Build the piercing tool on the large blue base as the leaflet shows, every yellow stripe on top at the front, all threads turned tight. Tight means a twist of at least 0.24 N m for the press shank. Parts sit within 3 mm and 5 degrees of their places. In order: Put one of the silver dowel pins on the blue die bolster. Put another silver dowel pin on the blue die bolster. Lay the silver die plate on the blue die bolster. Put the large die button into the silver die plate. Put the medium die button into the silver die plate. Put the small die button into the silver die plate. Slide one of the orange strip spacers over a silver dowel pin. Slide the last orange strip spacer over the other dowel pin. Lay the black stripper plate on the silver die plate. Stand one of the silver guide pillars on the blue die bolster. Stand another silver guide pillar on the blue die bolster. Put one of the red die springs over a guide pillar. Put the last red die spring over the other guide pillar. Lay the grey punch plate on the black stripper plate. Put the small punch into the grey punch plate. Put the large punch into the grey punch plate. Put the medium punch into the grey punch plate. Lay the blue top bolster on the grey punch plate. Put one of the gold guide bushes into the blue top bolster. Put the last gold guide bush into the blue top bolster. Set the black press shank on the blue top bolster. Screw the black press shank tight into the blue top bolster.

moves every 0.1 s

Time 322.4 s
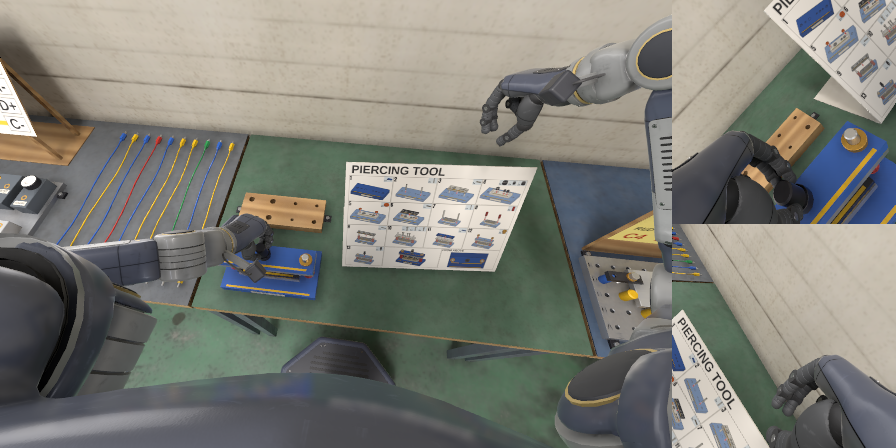C562 R572592344500600500464500593017t515531625i523563625m506563625r490540566l479539560e613588268 L457651315500600499461499408019t516471624i524437625m506438625r490460558l478459553e377570268 E508562

L500499499500492500500t500502500i500499500m500499500
L499499498501487500500t500503500i500497500m500497500r500500502
L499500498501479500500t500503500i500496500m500496500r500500501
L500500498500470501500t500504500i500494500m500493500r500500502l500500501e518551491
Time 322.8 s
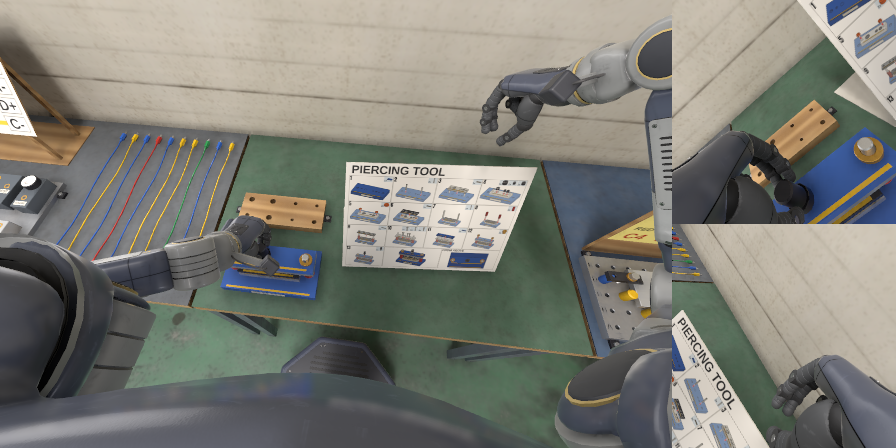C562 R572592344500600500464500593017t515531625i523563625m506563625r490540566l479539560e613588268 L457651315500600500486500401026t516475624i524434625m506435626r490460560l478460554e379580263 E508562

L501500499500462501500t500502500r500500502l500500502
L501500500500455501500t499501500r500500502l500500503
L500500500500456501500r500500502l500500502
L500499498500464501500r500500502l500500502
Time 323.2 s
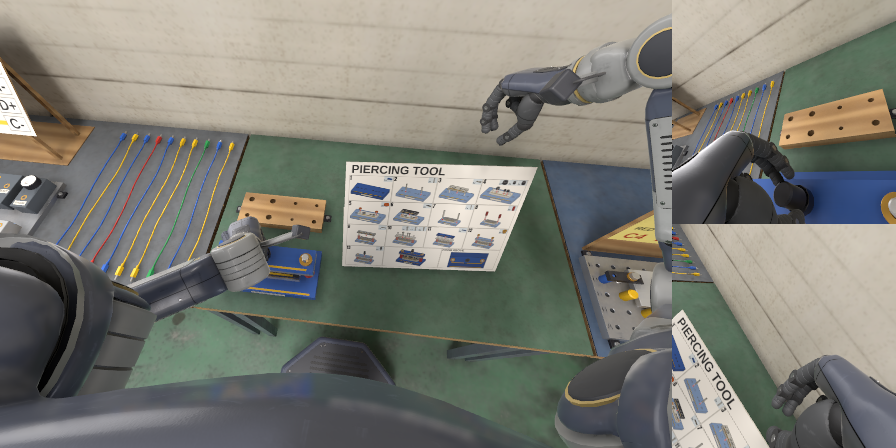C562 R572592344500600500464500593017t515531625i523563625m506563625r490540566l479539560e613588268 L457651315500600500547500412032t515477624i524430625m506430626r490460563l478460557e396607260 E508562

L500500498500476501500r500500502
Lr500500502
L499500499500498500500r500500502l501500501
Ll501501502
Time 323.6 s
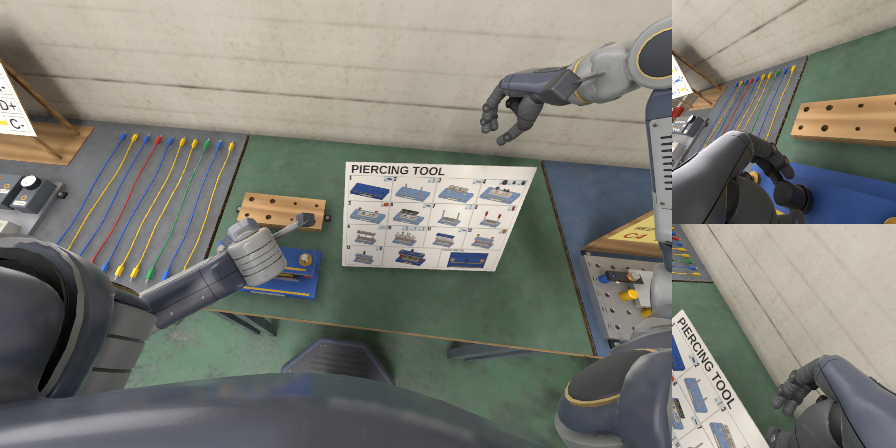C562 R572592344500600500464500593017t515531625i523563625m506563625r490540566l479539560e613588268 L457651315500600500559500420032t515477624i524430625m506430626r490460565l478460558e404614259 E508562

hold
hold
L500500499500502500500t500496500i500505500m500505500
L500500499500503500500t500495500m500506500
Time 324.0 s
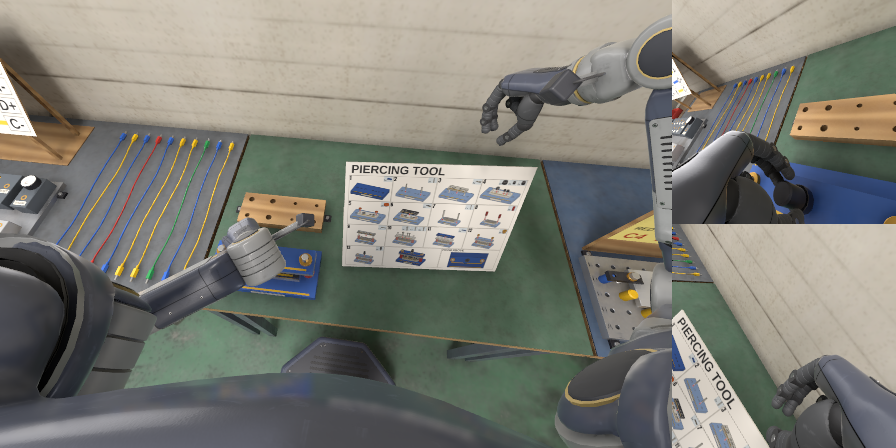C562 R572592344500600500464500593017t515531625i523563625m506563625r490540566l479539560e613588268 L457651315500600500558500419028t515475624i524432626m506432626r490460566l479461560e403614259 E508562

L500500499500504500500t500495500i500506500m500506500
L500500498500506500500t500496500i500506500m500506500
L500500499500511500500t500501500i500506500m500506500
L500500500500517500500t500499499i500501499m500502499
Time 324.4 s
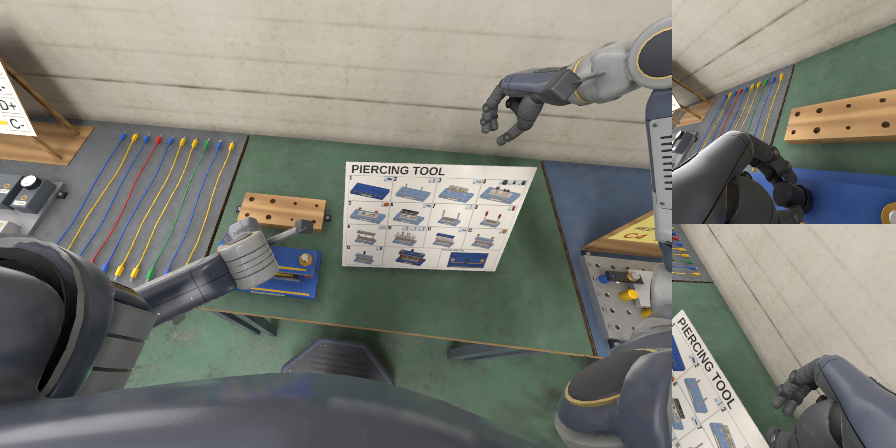C562 R572592344500600500464500593017t515531625i523563625m506563625r490540566l479539560e613588268 L457651315499600500547500412020t515473625i524438626m506438626r490460566l479461560e399611260 E508562

L500500499500525500500t500493498i499502499m500503498r500499499l500500499
L500500498500533499500t500486496i499504498m500503497r500500497l500500497
L500499498500541499500t500484496i499506498m500506497
L500499498500545500500t500486496r500500497
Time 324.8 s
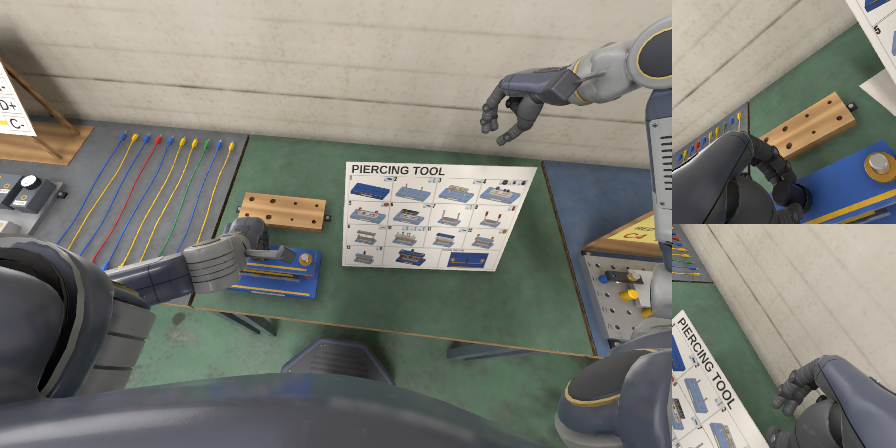C562 R572592344500600500464500593017t515531625i523563625m506563625r490540566l479539560e613588268 L458651315499600500494500400018t516470624i524438625m507437625r490460563l479461557e384591262 E508562

L500499499501538499500i499507498r500500497l501499498e476436515
L500499499501528499500r500500497l501499498
L500498499500516499500r500500497l501499498
Lr500500497l500500498
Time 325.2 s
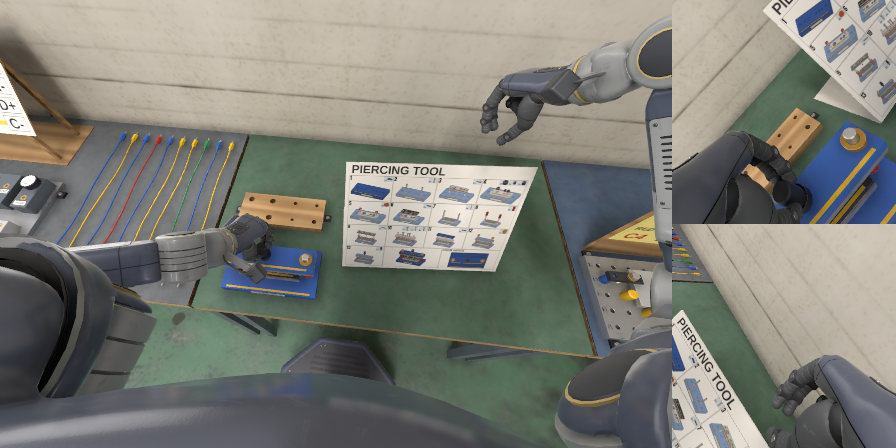C562 R572592344500600500464500593017t515531625i523563625m506563625r490540566l479539560e613588268 L458651314500600500460500408018t516470624i524438625m507437625r490460560l479459555e377570267 E508562

Lt499492498i499505499m499505498l500500498
Lr500499498l500500498
Ll500499498
Lt499492498r500499499
L500499499500499500500t499496499i500502499m500502499
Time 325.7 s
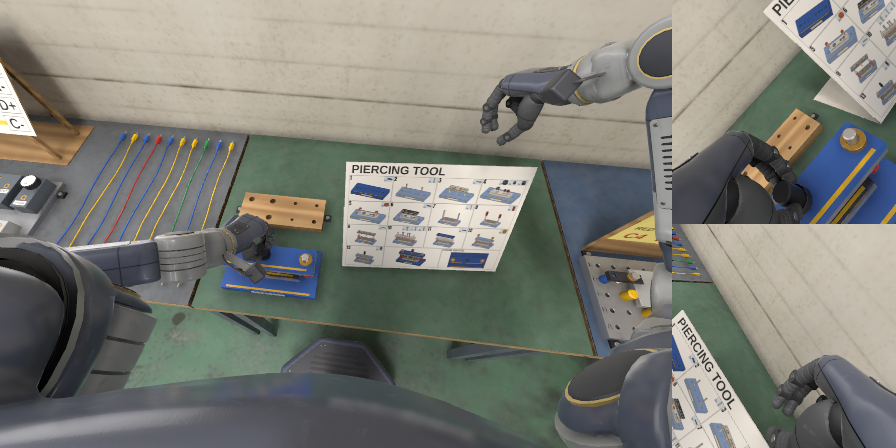C562 R572592344500600500464500593017t515531625i523563625m506563625r490540566l479539560e613588268 L458651315500600500460500408018t516471624i524438626m506438625r490459557l478459552e377570268 E508562

L500499499500497501500t500499500i500499500m501500500r500501501l500501501
L500499499500493501500t500501500i500498500m500498500r500501501
L500499499501487500500t500502500i500497500m500497500
L500499499501479500500t500504500i500496500m500496500
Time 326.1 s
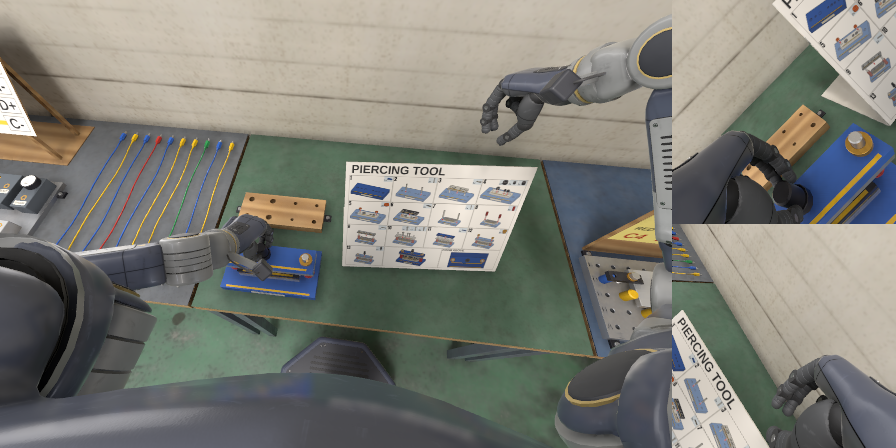C562 R572592344500600500464500593017t515531625i523563625m506563625r490540566l479539560e613588268 L458651315500600500471500404022t516473624i524436625m506436625r491460558l478460553e378576265 E508562

L500500499500470500500t500505500i500494500m500494500r500500502l500500502
L500500499500461500500t500503500r500500503
L500500500500454501500r500501503l501502503e544570496
L500500499500456501500r500500502l501502503
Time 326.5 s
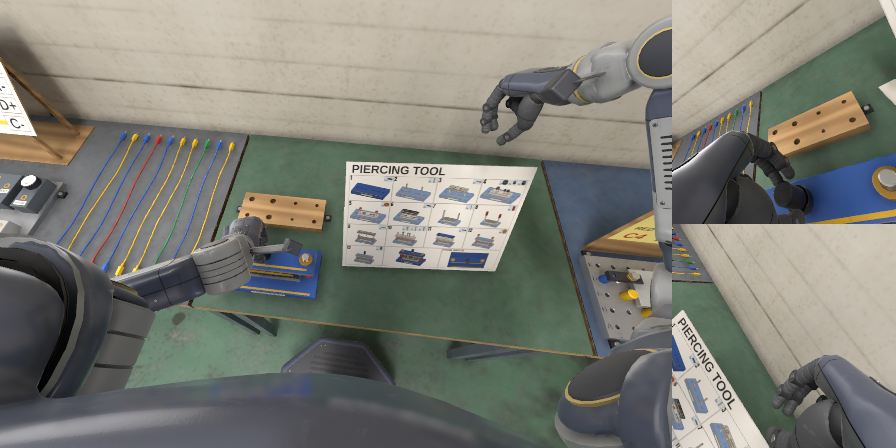C562 R572592344500600500464500593017t515531625i523563625m506563625r490540566l479539560e614588268 L458651315500600500526500404032t515477624i524430625m506430625r491461561l478460555e391601260 E508562

L500500499499465501500r500500502l501501503
L499500499499477501500r500500502
L499500498500490501500r500500502l500500502
L499500498r500500502
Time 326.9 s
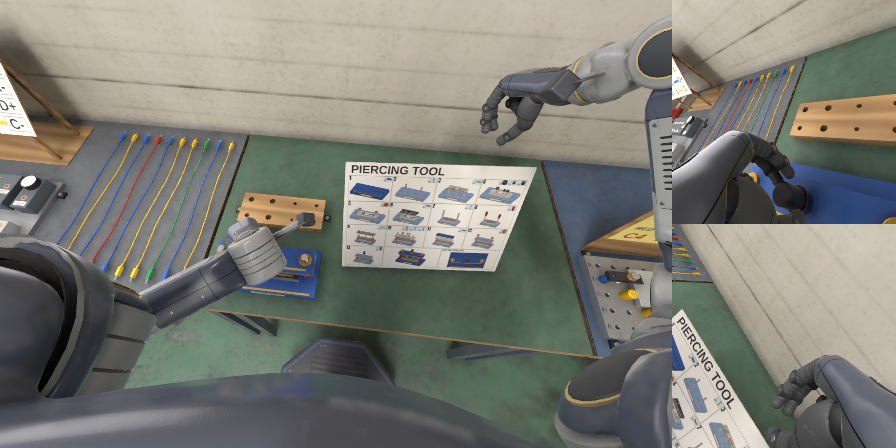C562 R572592344500600500464500593017t515531625i523563625m506563625r490540566l479539560e613588268 L457651315499600500559500419032t515477624i524430625m506430625r491461563l479461558e404614259 E508562

L499500498500500500500l500500501
Lr499499501l500499501
Lt500495500i500506500m500505500r499499502
L500500499500502500500
